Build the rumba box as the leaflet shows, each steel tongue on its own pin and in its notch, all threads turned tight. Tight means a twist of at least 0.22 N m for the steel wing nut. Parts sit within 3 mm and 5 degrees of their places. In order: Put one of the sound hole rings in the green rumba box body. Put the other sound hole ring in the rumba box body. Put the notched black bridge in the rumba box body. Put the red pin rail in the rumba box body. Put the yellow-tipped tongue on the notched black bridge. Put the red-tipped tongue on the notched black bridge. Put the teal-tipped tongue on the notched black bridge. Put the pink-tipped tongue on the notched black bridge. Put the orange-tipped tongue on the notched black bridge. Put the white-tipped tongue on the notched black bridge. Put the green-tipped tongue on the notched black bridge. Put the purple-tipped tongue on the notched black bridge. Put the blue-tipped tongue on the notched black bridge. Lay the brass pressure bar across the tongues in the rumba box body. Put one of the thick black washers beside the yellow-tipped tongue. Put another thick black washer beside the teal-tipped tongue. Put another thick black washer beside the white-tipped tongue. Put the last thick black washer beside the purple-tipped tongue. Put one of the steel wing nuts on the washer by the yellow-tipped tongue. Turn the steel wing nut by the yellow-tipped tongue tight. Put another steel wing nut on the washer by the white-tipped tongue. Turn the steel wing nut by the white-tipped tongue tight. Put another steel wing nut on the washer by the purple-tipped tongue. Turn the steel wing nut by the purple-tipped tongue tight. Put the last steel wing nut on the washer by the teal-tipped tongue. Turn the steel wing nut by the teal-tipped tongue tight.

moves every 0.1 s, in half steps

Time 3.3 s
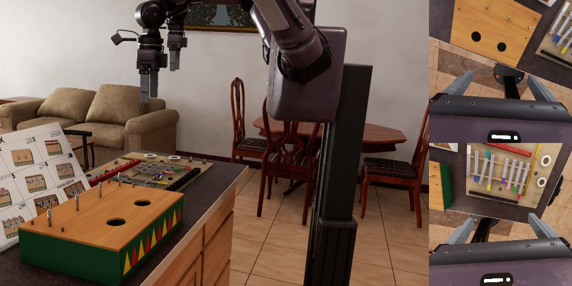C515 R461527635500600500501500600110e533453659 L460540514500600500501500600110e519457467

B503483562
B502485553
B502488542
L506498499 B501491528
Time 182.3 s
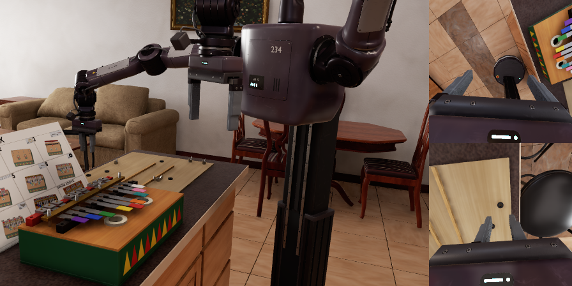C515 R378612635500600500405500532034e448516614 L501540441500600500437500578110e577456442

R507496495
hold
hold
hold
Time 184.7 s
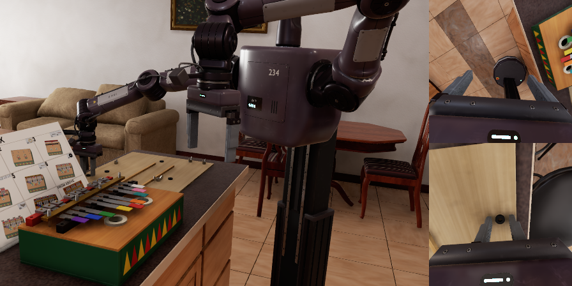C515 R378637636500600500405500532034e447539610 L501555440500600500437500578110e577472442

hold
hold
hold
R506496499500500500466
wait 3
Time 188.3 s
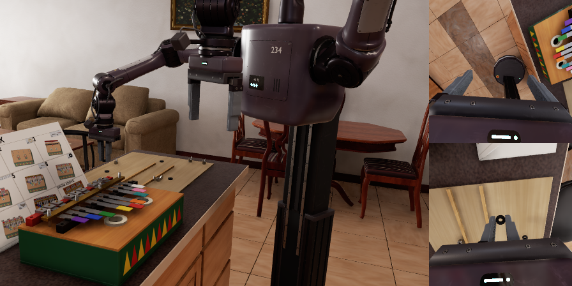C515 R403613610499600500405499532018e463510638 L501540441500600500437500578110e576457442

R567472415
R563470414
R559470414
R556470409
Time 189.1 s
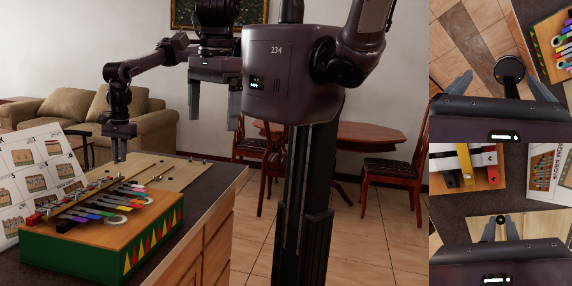C515 R425600570500600500405500532018e459510634 L501540441500600500437500578110e576457442

R519474398e446496429
R510480394e446498417
R502488393e447496407
R496492392e453482398 Le494500501
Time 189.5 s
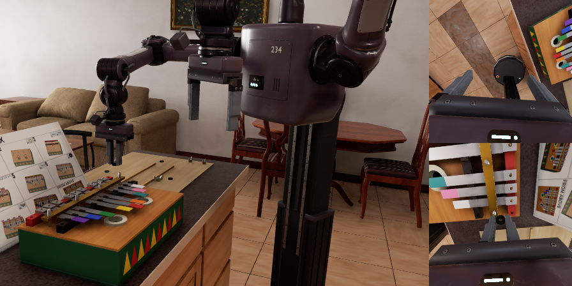C515 R426597547500600500405500532018e448509617 L501540441500600500437500578110e576456442

R488494393e462470389
R483494396e471460386
R479492398e481466386
R475492397500500502500
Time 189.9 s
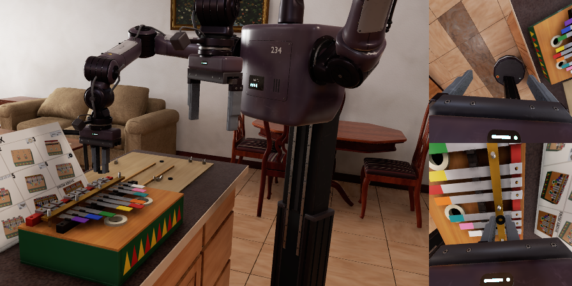C515 R421596523500600500405500532018e442501593 L501540441500600500437500578110e576456443

R475496399
R475498397
R475496407
R481496426
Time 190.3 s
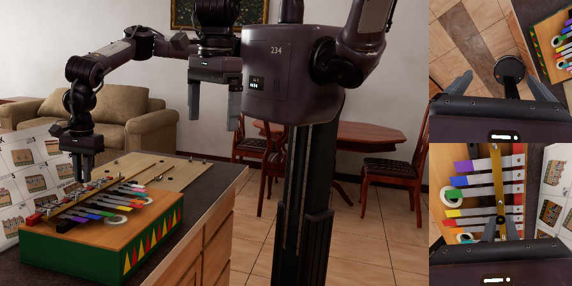C515 R415595502500600501405500532018e443502569 L501540440500600500437500578110e577456443

R488496456
R498498486
L503498505
hold
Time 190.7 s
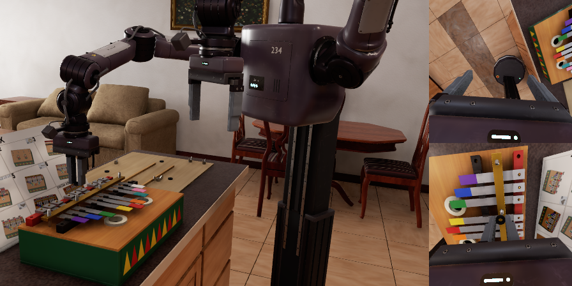C515 R414595498500600500405500532018e444503563 L501540440500600500437500578110e577457443

hold
hold
hold
R500500502
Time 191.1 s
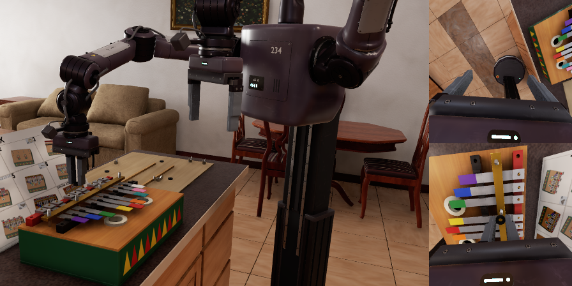C515 R414595498500600500405500532018e444503563 L501540440500600500437500578110e577457443

R497500504
hold
hold
hold
hold
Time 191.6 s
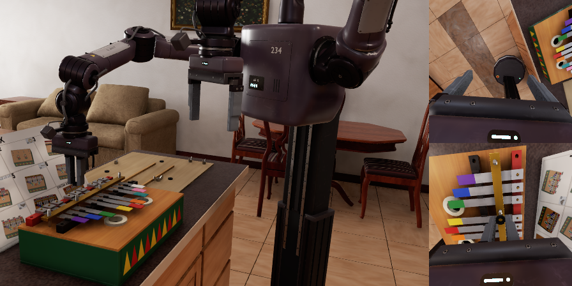C515 R413596498500600500405500532018e444503562 L501540440500600500437500578110e577457443

R504512503
R504526503
R502528502
R502524502
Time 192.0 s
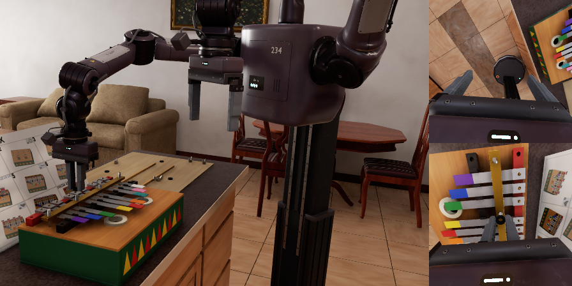C515 R413600498500600500405500532018e444506561 L501540440500600500437500578110e577457443

R504520503
R504516503
R503520505
R502522502
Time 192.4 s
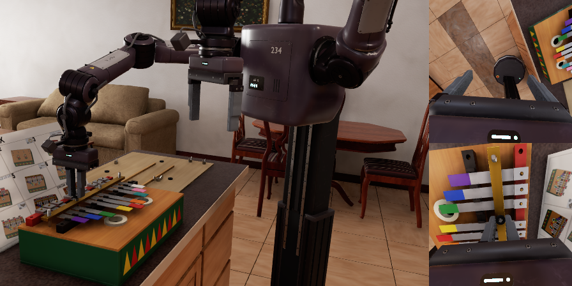C515 R413605498500600500405500532018e445509561 L501540440500600500437500578110e577457443

R502514502
hold
hold
R504500503500500500510
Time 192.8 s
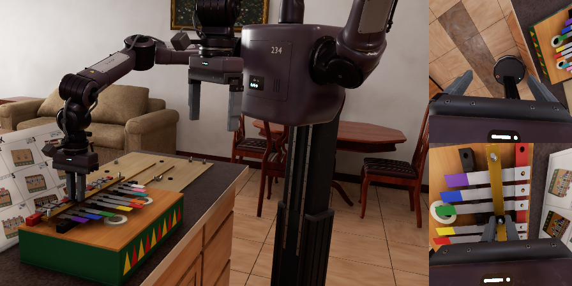C515 R413607498500600500405500532018e445510560 L501540440500600500437500578110e577457443

hold
hold
hold
hold
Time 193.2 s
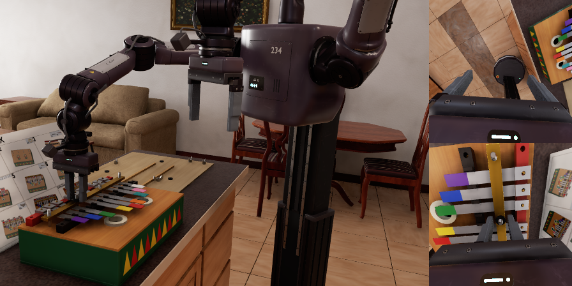C515 R413607498500600500405500532028e445510560 L501540440500600500437500578110e577457443

R502498502
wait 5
R504496503
hold
hold
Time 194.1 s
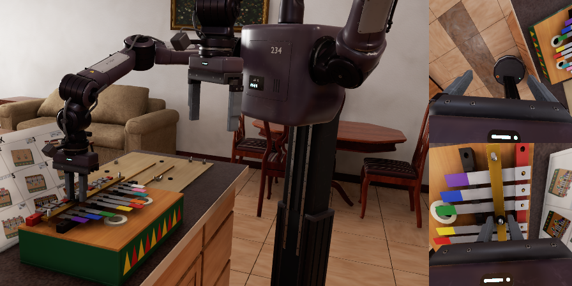C515 R413607498500600500405500532028e445510561 L501540440500600500437500578110e577457443

hold
R503476507e500486498
R504454515e494470511
R508452540
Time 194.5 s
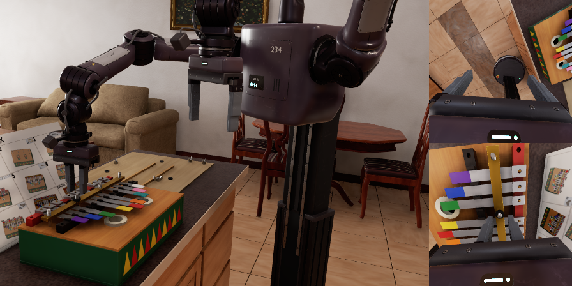C515 R414601500500600500405500532028e444506563 L501540440500600500437500578110e577456442

R514464569
R516474595
R516484608500500500506
R516492610
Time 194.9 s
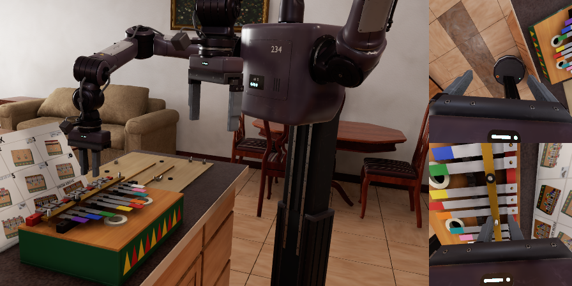C515 R417596521499600500405499532028e441502584 L501540441500600500437500578110e577456442

R514496609e508494596
R512498609e515498591
R510498609e521504590
R508500608e527504587
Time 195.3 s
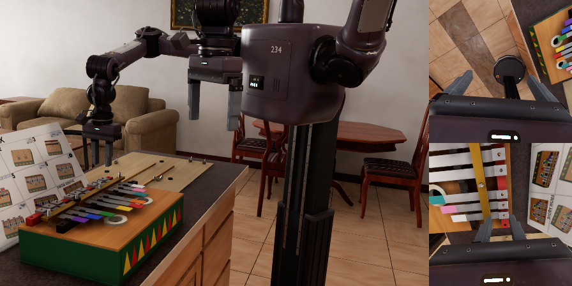C515 R419596545499600500405499532034e445502607 L501540440500600500437500578110e577456442

R508504610
R502508609
R498516607
R493524604
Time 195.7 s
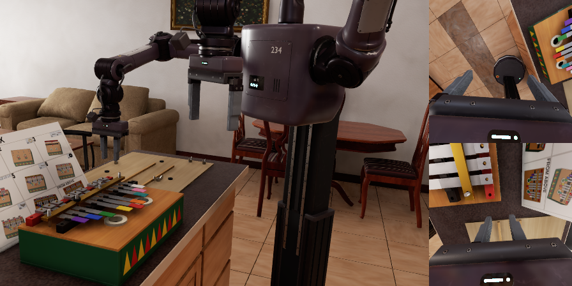C515 R419598566499600500405500532034e454505627 L501540441500600500437500578110e577457443

R489530601
R485532601
R483534601
R479532600
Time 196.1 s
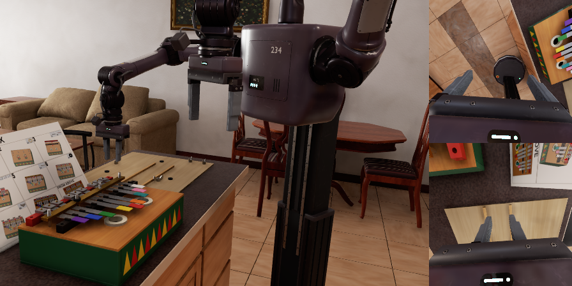C515 R414606592500600500405500532034e463509638 L501540441500600500437500578110e576457443

R477532600
R475532599
R473532599
R471530597
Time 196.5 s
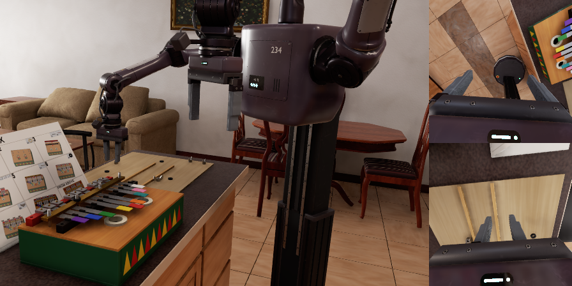C515 R408614614500600500405500532034e468510642 L501540441500600500437500578110e576457442

R467530598
R465530596
R463530596
R461530595
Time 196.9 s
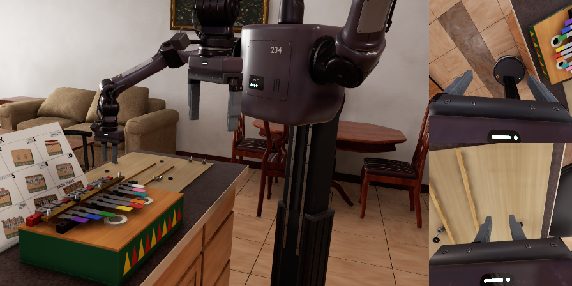C515 R400621635500600500405500532034e464511639 L501540441500600500437500578110e576457442

R462528591
R468524578
R477518561
R489508533
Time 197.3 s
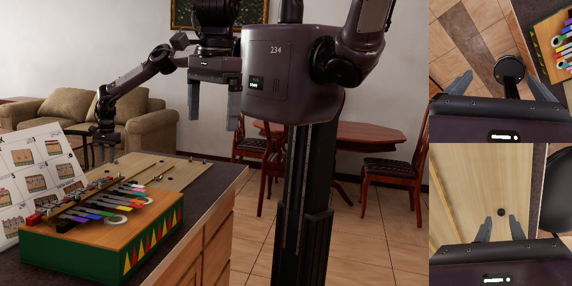C515 R393627651500600500405500532034e456516629 L501540441500600500437500578110e576457442

hold
hold
hold
hold
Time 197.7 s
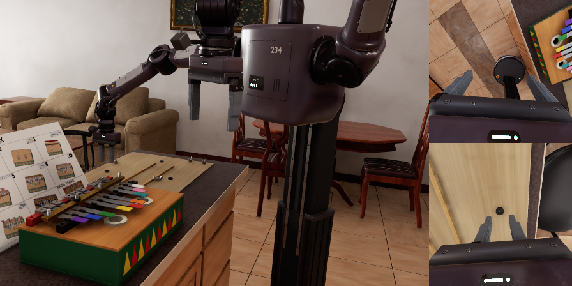C515 R393627651500600500405500532034e456517629 L501540441500600500437500578110e577457442

hold
hold
R505496497
hold
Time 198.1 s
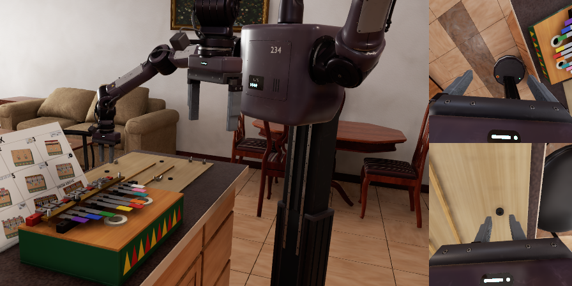C515 R393627651500600500405500532034e456516629 L501540441500600500437500578110e576457442

hold
hold
hold
R504516499
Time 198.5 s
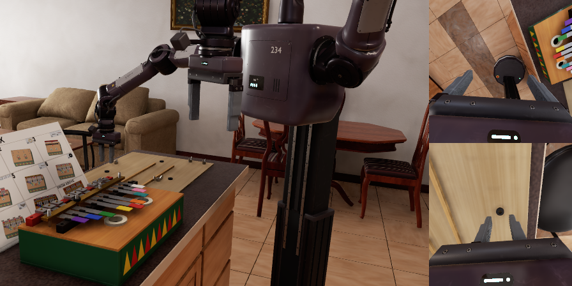C515 R393627651499600500405499532034e456516629 L501540441500600500437500578110e577457442

R504536499
R502542498
R502538498
R504524499
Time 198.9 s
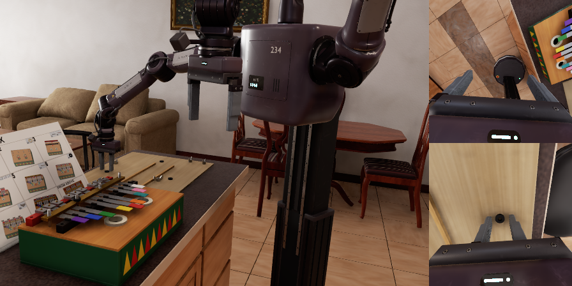C515 R393637651500600500405500532034e454523624 L501540441500600500437500578110e576457442

R504510501
R506500501500500500500
hold
hold
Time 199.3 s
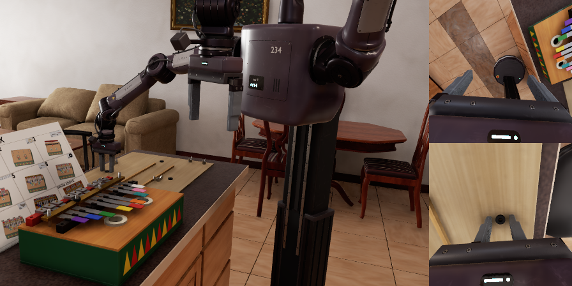C515 R393637651500600500405500532034e454524624 L501540441500600500437500578110e577457442

R502498498500500500466
hold
hold
hold
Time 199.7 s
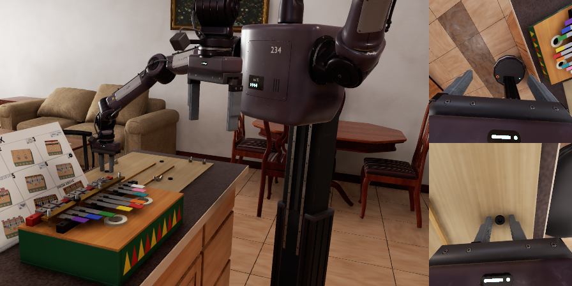C515 R393638651500600500405500532027e454525623 L501540441500600500437500578110e577457442

hold
hold
hold
hold
R507480493
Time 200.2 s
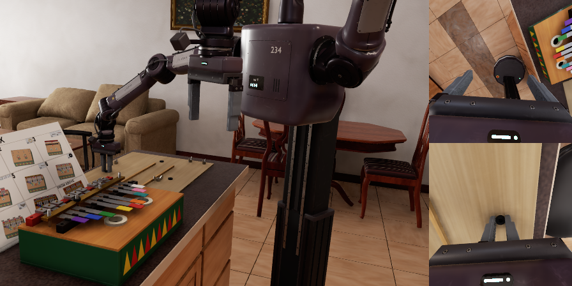C515 R393637651500600500405500532018e454525623 L501540441500600500437500578110e577457442

R511466483
R524460459
R539462431
R545460414
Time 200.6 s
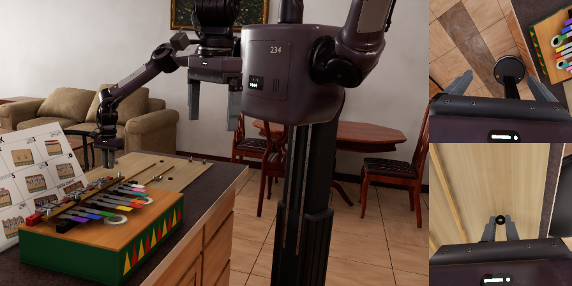C515 R398629640500600500405499532018e458515632 L501540441500600500437500578110e577457442

R546462408
R544462406
R543462405
R541464405
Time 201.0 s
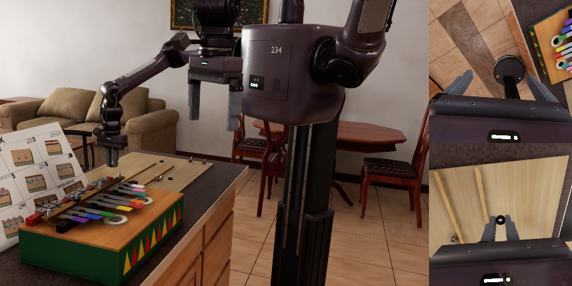C515 R406622622500600500405499532018e466510640 L501540441500600500437500578110e576457442

R539464405
R537462404
R535462404
R533462404
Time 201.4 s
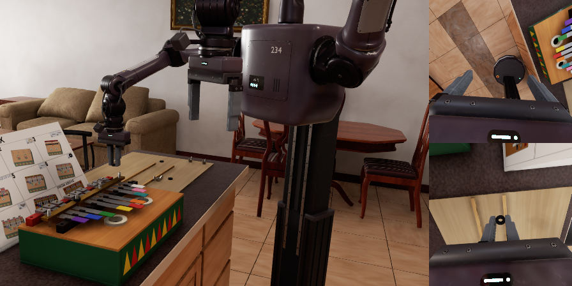C515 R414613598500600500405500532018e466510640 L501540441500600500437500578110e576457442

R529464403
R525464401
R523462400
R519462400
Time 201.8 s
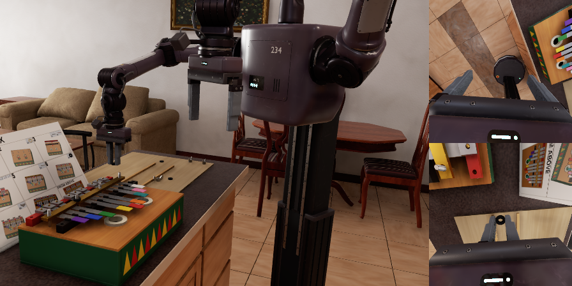C515 R418606579500600500405500532018e460510634 L501540441500600500437500578110e576457443

R517466399e452492440
R515470399e452488432
R513472397
R509478396
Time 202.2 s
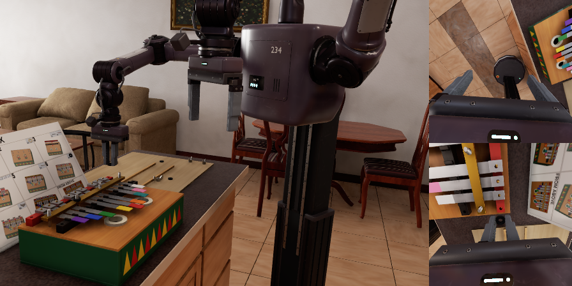C515 R421599553500600500405500532018e450508620 L501540441500600500437500578110e576457442

R508482394e459490409
R508486394e467476398
R506488396e473462397
R505490412e483466409
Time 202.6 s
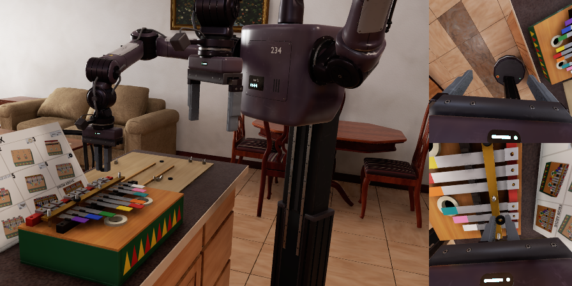C515 R422596530500600500405500532018e442503599 L501540440500600500437500578110e576457443

R504490434e491484426
R503494466e496498459
R503498492e499502482
hold
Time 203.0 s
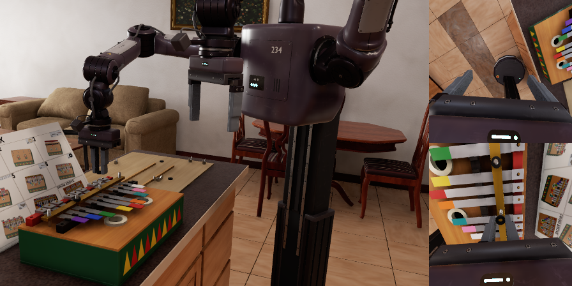C515 R422596523500600500405500532018e441501590 L501540440500600500437500578110e577456442

hold
hold
hold
hold
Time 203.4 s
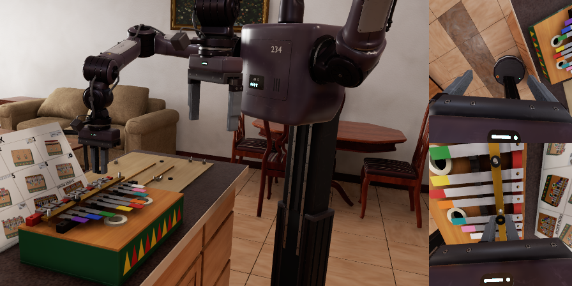C515 R422596524500600500405500532018e441501590 L501540440500600500437500578110e577456442

R502500500
hold
hold
hold
hold
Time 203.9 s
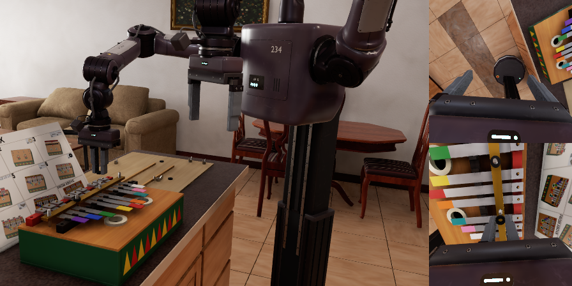C515 R422596524500600500405500532018e441501590 L501540441500600500437500578110e577456442

R502512500
R502524500
R504528501
R504524501
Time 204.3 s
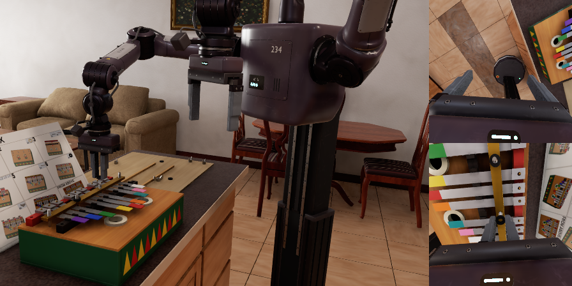C515 R422600523500600500405500532018e441503589 L501540440500600500437500578110e577456442

R502520500
R502516500
R504520503
R504522503
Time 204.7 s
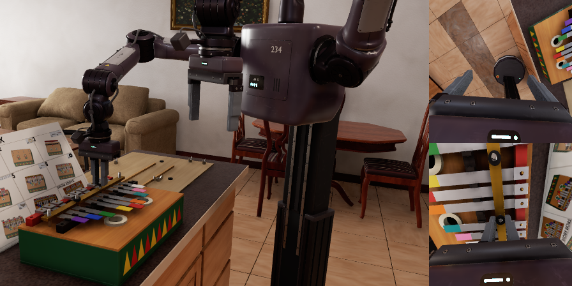C515 R422605524500600500405500532018e441505589 L501540440500600500437500578110e577456442

R502514500
hold
hold
R502500500500500502510
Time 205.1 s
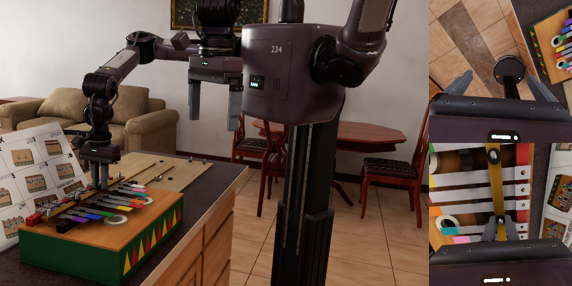C515 R422607523500600500405500532018e441506588 L501540440500600500437500578110e577456442

hold
R502500500500500500500
hold
hold
